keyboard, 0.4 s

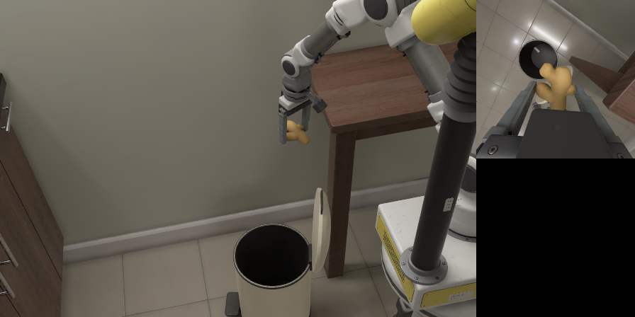R 70 1070 1163, -4 100 6, 80 0 60, 65. Camera 1864, -5 70 71, 100 7 0

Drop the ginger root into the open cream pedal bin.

> a50 f73 s42 i1 x6
